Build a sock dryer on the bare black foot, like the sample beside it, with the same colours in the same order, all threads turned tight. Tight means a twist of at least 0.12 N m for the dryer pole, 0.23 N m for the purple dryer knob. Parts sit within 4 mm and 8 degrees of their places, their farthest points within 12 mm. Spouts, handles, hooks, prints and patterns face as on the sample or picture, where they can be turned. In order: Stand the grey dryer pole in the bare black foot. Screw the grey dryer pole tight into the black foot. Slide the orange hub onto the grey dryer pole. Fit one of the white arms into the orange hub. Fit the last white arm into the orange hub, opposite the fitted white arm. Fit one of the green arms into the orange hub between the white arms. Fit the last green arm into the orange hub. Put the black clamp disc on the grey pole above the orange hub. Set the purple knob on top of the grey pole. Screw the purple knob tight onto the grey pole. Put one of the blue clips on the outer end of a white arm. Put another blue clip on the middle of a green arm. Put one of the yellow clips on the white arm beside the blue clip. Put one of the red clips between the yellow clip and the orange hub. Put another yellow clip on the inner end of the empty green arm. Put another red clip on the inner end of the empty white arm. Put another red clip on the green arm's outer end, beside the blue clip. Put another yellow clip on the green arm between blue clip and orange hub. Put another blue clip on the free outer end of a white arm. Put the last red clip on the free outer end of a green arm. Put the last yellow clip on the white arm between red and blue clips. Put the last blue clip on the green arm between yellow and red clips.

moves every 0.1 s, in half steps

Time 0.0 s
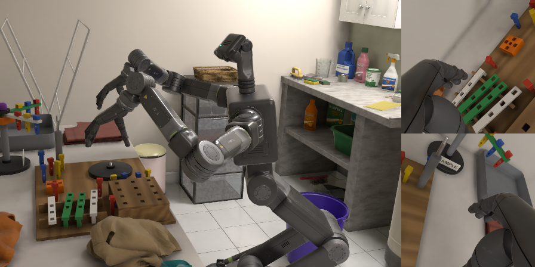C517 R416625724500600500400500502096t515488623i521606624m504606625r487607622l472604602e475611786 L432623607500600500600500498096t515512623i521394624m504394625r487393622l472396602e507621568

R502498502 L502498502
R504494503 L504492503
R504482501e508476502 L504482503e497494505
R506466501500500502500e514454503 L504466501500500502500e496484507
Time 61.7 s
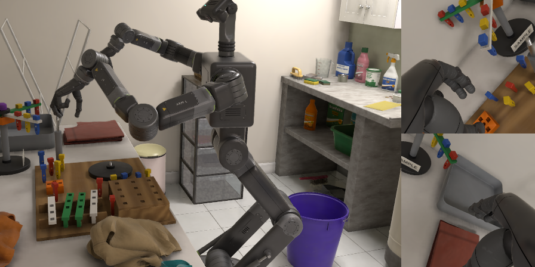C517 R395604769500600500401500488096t515488623i521606624m504606625r487607622l472604602e469579827 L384617665501600500600499503043t515482625i524425626m506425625r490460566l478461559e459609616

L433506609500506502500t500493499i500506499m500505499r500500498l501500499
L433508607500506502500t500498500i500501500m500501500r500500499l501500500
L436510603502506502500
L450508586502504502500r500500501
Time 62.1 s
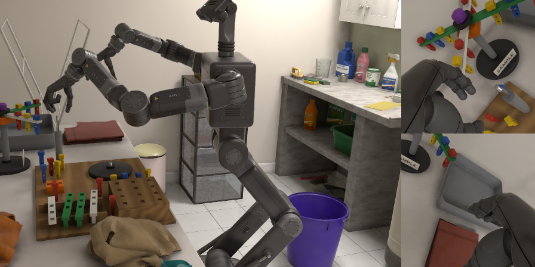C517 R394604769500600500401500488096t515488623i521606624m504606625r487607622l472604602e470580828 L371619687501600500600499498039t515480625i524427626m506426625r490460566l479461559e451603637

L462506566502504502500i500499500
L478516538e494484540
L488524518e497492516
L495520503e500498502
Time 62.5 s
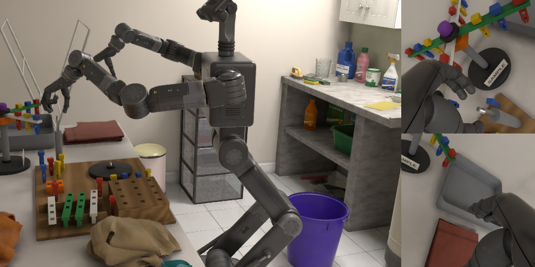C517 R395604769500600500401500488096t515488623i521606624m504606625r487607622l472604602e470579828 L366623695500600500600500497040t515480625i524426626m506426625r490460566l479461559e449599646

hold
L502498498
hold
hold
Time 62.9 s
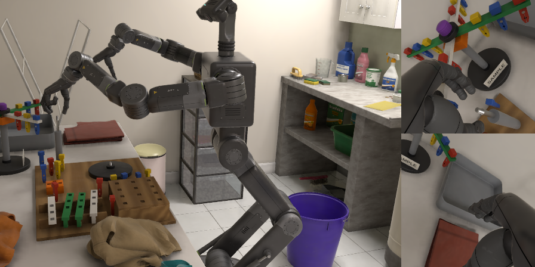C517 R395604769500600500401500488096t515488623i521606624m504606625r487607622l472604602e470579828 L366623695500600500600500497040t515480625i524426626m506426625r490460566l479461559e449599646

hold
hold
R505494497 L503498495
hold
L503496495
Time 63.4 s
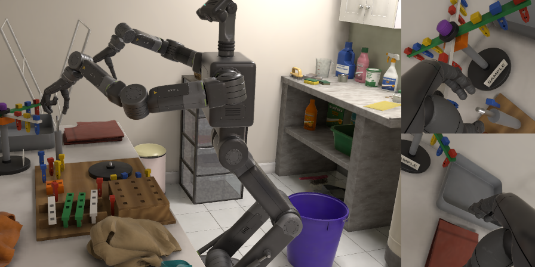C517 R395604769500600500401500488096t515488623i521606624m504606625r487607622l472604602e470579828 L366623695500600500600500497040t515480625i524426626m506426625r490460566l479461559e450599646

hold
hold
hold
L502518498
L502540498500502500500
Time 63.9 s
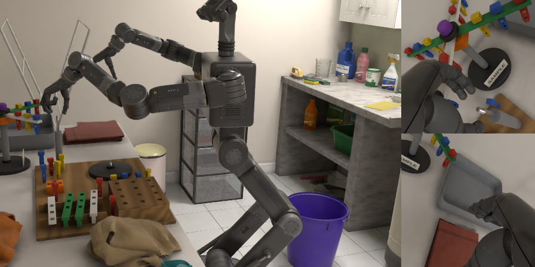C517 R395604769500600500401500488096t515488623i521606624m504606625r487607622l472604602e470579828 L366623694500600500600500497040t515480625i524426626m506426625r490460566l479461559e450600646

L502558498
L502562498
L502562498
L502554498
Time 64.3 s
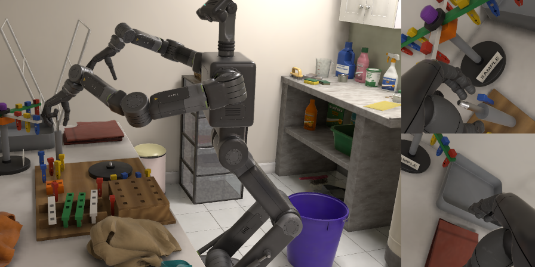C517 R395604769500600500401500488096t515488623i521606624m504606625r487607622l472604602e470579828 L366637695500600500600500496040t515480625i524426626m506426625r490460566l479461559e451607645

L502546498
L503540496
L502522498
hold
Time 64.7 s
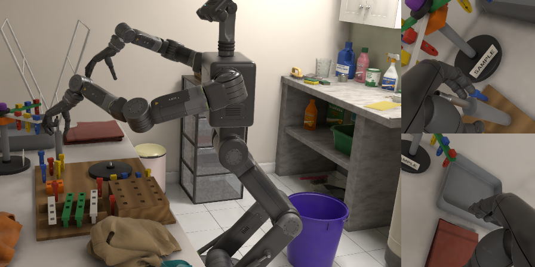C517 R395604769500600500401500488096t515488623i521606624m504606625r487607622l472604602e470579828 L366645694500600500600500496040t515480625i524426626m506426625r490460566l479461559e452611645

hold
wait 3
Lt500494500i500506500m500505500
hold
Lt500494500i500506500m500505500
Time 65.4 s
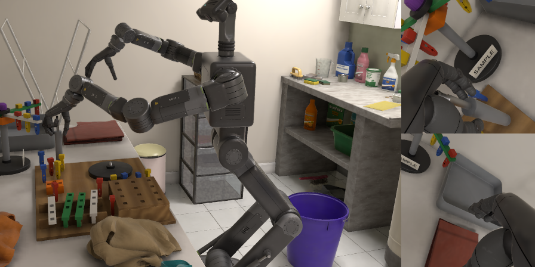C517 R395604769500600500401500488096t515488623i521606624m504606625r487607622l472604602e470579828 L366645695500600500600500496034t515477625i524429626m506429625r490460566l479461559e452611645

Lt500495500i500506500m500505500
Lt500495500i500506500m500505500
Lt500495500i500506500m500505500
Lt500500499i500501500m500505500
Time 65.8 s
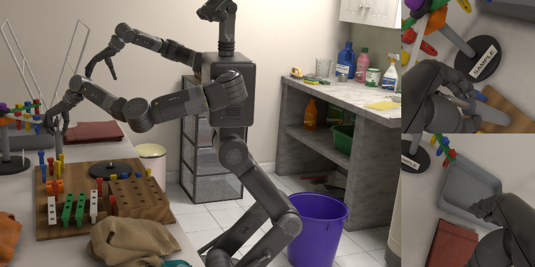C517 R395604769500600500401500488096t515488623i521606624m504606625r487607622l472604602e470579828 L366645695500600500600500496022t515472625i524436626m506435626r490460566l479461559e452611645

Lt500494498i499503499m500502499
Lt501485496i499507498m500505498r500500497l500500498
Lt502482495i499508497m500506497
L503486496r500500497l501500497
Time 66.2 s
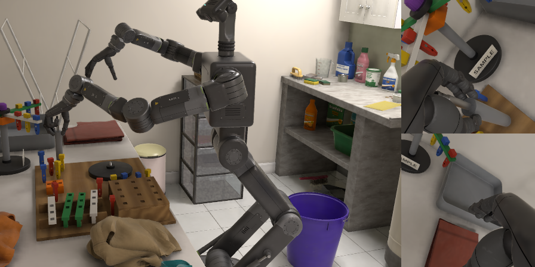C517 R395604769500600500401500488096t515488623i521606624m504606625r487607622l472604602e470579828 L366645695500600500600500496019t515470624i524437626m506436626r490460564l479460558e452611645

L503462496i498509498m500507497r500500497
L509440498500496500500t502483495i498509497r500500497l501500498
L519436498500488500500t502481494i498510497m499509496r500500497l500500498
L538446493500476500500t502479493i498511496m499510496r500500497l500500498e497484487
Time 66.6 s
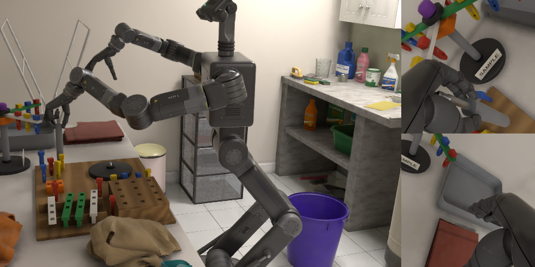C517 R395604769500600500401500488096t515488623i521606624m504606625r487607622l472604602e470579828 L367638694500600500600500498019t515470624i524437626m507436625r490460561l479460555e451608645

L560460488500460500500t502478493l500500498
L583470482498442500500i498512496r500499497l500499498
L606474481500424500500l500499498e500500488
L610476481500422500500e497482487
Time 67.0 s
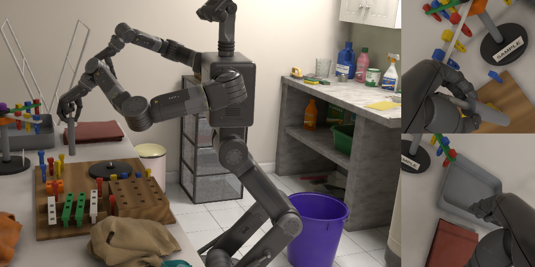C517 R395604769500600500401500488096t515488623i521606624m504606625r487607622l472604602e470579828 L380630692500600500595500530019t515470624i524437625m506436625r490460558l479460553e452608641

L595482485500434498500e491456484
L578488487498444498500r499499499l500499499e487410475
L575492485498448498500e487374473
L586490479501438496500e496350481
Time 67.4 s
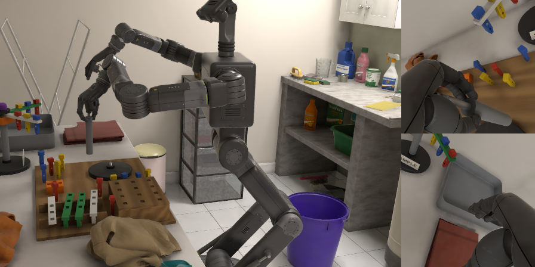C517 R395604769500600500401500488096t515488623i521606624m504606625r487607622l472604602e470579828 L400627689499600500570501571019t515470624i524437625m506436625r490459556l478458551e450593636

L600490478501428496500r500498499e505354497
Re498500500 L592492478500434498500e508390510
L569500483498450498500e508434512
Re502494500 L541516490500470498500e504468511
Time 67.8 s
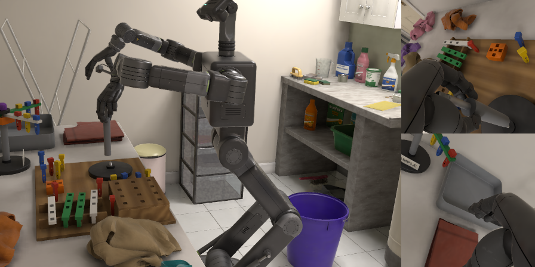C517 R395604769500600500401500488096t515488623i521606624m504606625r487607622l472604602e470579828 L417627685499600500534500594019t515470624i524437625m506436625r490457556l478458551e451571636

L519534496500486498500e499490514
L509526498500494498500e500492510
hold
L502498498
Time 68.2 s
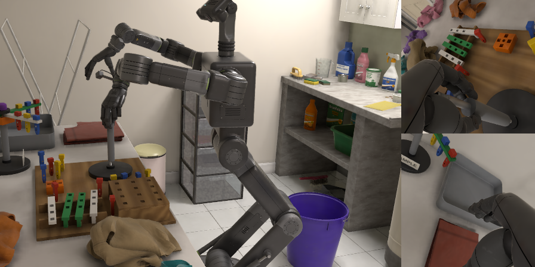C517 R395604769500600500401500488096t515488623i521606624m504606625r487607622l472604602e470579828 L419632685500600500528500596019t515470624i524437625m506436625r490457556l478458551e451569637

hold
hold
L500504500502500502500
L498510500501500504500e501494504
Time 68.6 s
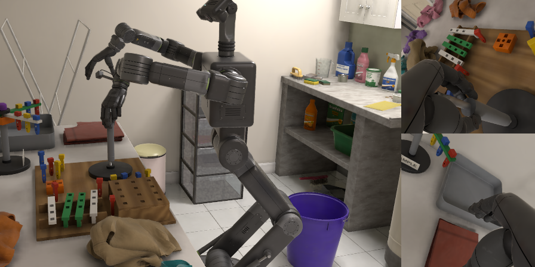C517 R395604769500600500401500488096t515488623i521606624m504606625r487607622l472604602e471579828 L419632685500600500528500596019t515470624i524437625m506436625r490457556l478458551e451569637

L500508500
hold
hold
hold
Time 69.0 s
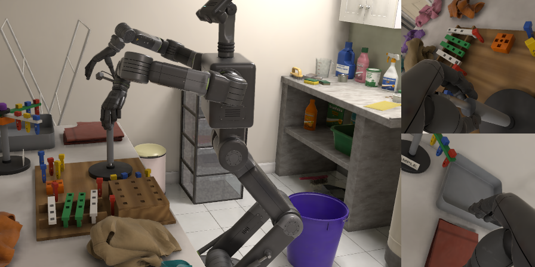C517 R395604769500600500401500488096t515488623i521606624m504606625r487607622l472604602e470579828 L419634685498600500528500596019t515470624i524437625m506436625r490457556l478458551e451568638

hold
L503500496
L503504496e502490502
L505506497e501490506
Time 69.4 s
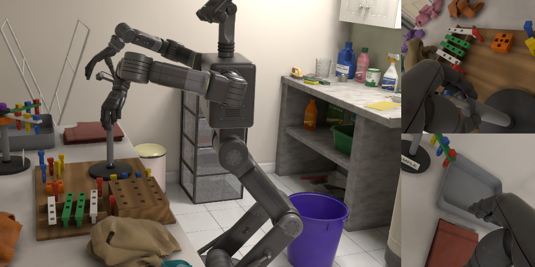C517 R395604769500600500401500488096t515488623i521606624m504606625r487607622l472604602e470579828 L419634685498600500528500596019t515470624i524437625m506436625r490457556l478458551e451568638

L504506499e502484509
L502508498e501494506
L500506498e499500504
L503508496e500502502
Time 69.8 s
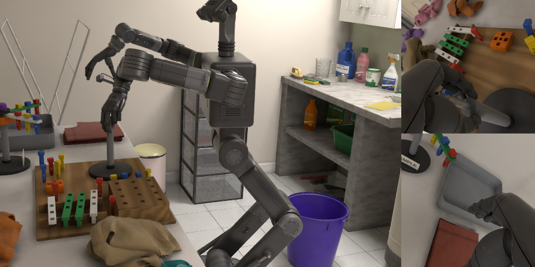C517 R395604769500600500401500488096t515488623i521606624m504606625r487607622l472604602e470579828 L419636685498600500528500596019t515470624i524437625m506436625r490457556l478458551e451567639

L503508496e500502502
L505496497e500500500
Le500500500
hold
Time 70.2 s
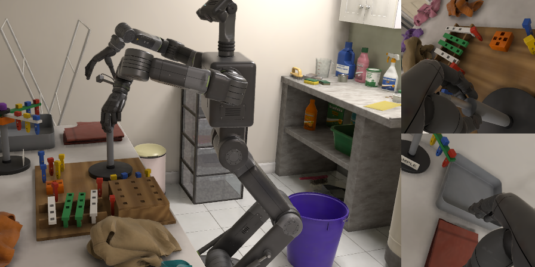C517 R395604769500600500401500488096t515488623i521606624m504606625r487607622l472604602e470579828 L418636686498600501528500596019t515470624i524437625m506437625r490457556l478458551e451566639

hold
hold
hold
L505496495500524500500
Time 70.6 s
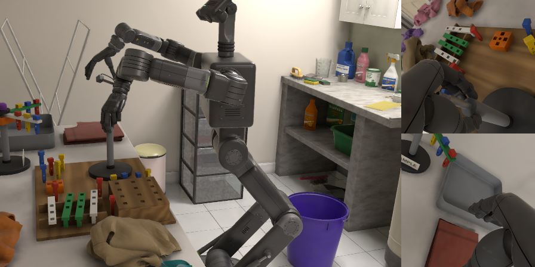C517 R395604769500600500401500488096t515488623i521606624m504606625r487607622l472604602e470579828 L418636686498600501528500596019t515470624i524437625m506437625r490457556l478458551e452566639

L505496495500550500500
L503496495498580500500
L503496495498602498500e521480435
L503498495498614498500t501479493i498511496
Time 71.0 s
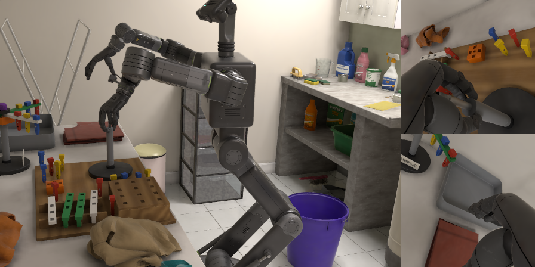C517 R395604770500600500401500488096t515488623i521606624m504606625r487607622l472604602e470579828 L419636685500600501570500571019t516470624i524437625m506437625r490457556l478458551e454564630

L503498496498616500500e535490409
L505498497500616502500
L505496497500616500500e548502404
L505498495500614500500
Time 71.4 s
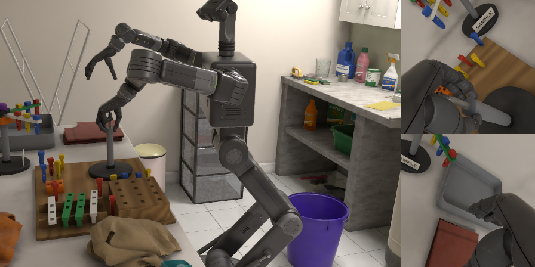C517 R395604769500600500401500488096t515488623i521606624m504606625r487607622l472604602e470578828 L419636685501600500600499499019t516470624i524437625m506437625r490457556l478458551e462563611

L505498495500610500500e544500435
L505498497502594500500e533490460
L503498496502580500500
L503498496502570500500
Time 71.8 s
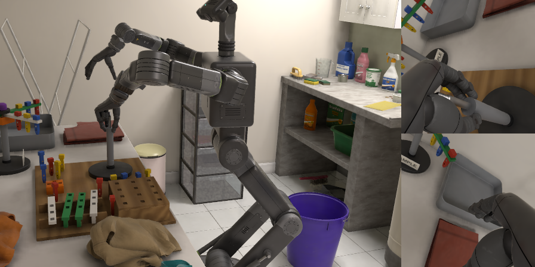C517 R395604769500600500401500488096t515488623i521606624m504606625r487607622l472604602e471578828 L419637685501600499578499437019t515469624i524437625m506436625r490457556l478458551e468562602

L503498496502566500500t501481494
L503496496502568500500e498566477
Re498502500 L502496498502570500500e492594480
L503496496502570500500e487598493
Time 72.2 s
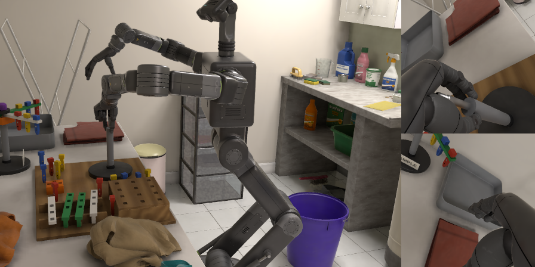C517 R395604769500600500401500488096t515488623i521606624m504606625r487607622l472604602e471579828 L419637685500600500541499409019t515470624i524437625m506436625r490457556l478458551e468573598

L503496496502580500500
L502498498500592500500
L502498498500604500500
L502498498500610500500
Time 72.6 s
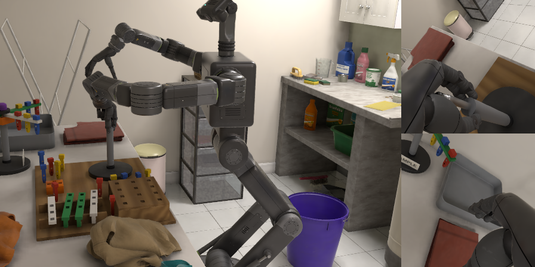C517 R395604769500600500401500488096t515488623i521606624m504606625r487607622l472604602e471579828 L419637685501600500481500402019t515470624i524437625m506436625r490457556l478458551e462586605

L502498498502614500500e449512592
L505496497500614500500
L505496497500618502500
L504498499500618502500e464490607
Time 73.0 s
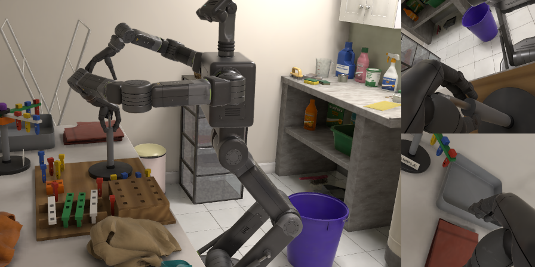C517 R395604769500600500401500488096t515488623i521606624m504606625r487607622l472604602e471579828 L419637685500600501416500446019t514470624i524437625m506436625r490457556l478458551e453588624

L504498499498616500500e475464603
L504498499498616502500e483450593
L505496497498616502500i499510497e490448580
L505496497498616502500e498450561
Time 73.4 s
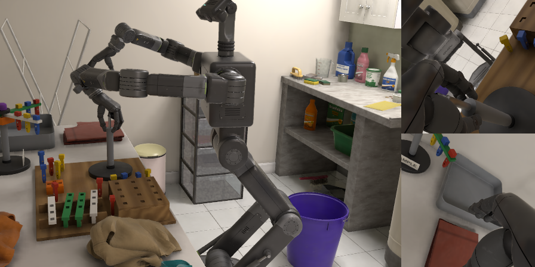C517 R395604769500600500401500488096t515488623i521606624m504606625r487607622l472604602e471579828 L419637685500600501401500513019t515471625i524438625m506437625r490457556l478458551e449580642

L505496497498590502500
L505498497498546500500e502478521
hold
hold
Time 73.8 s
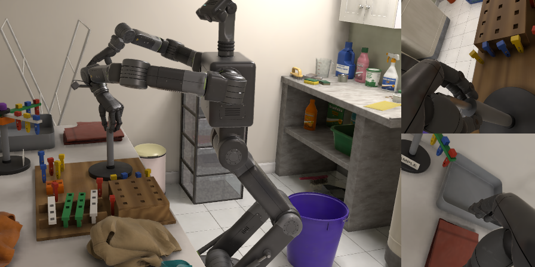C517 R395604769500600500401500488096t515488623i521606624m504606625r487607622l472604602e471579828 L419637685501600501420501559019t516471625i524438625m506438625r490457556l478458551e449575647

Lt499479493m500508496
L504496499500500500500
hold
hold
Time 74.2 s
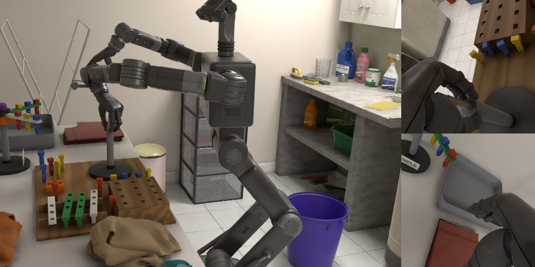C517 R395604769500600500401500488096t515488623i521606624m504606625r487607622l472604602e471579828 L419637685502600501420501559019t516471625i524438625m506437625r490457556l478458551e449575647

R504496499
L504498499t500483495i498508498m500507497
L505498497t500494498i499503499m500503499
L505498495497498504500t500501500i500499500m500499500
L503498495497496505500t500501500
L503498496497494504500t500501500i500498500m500498500
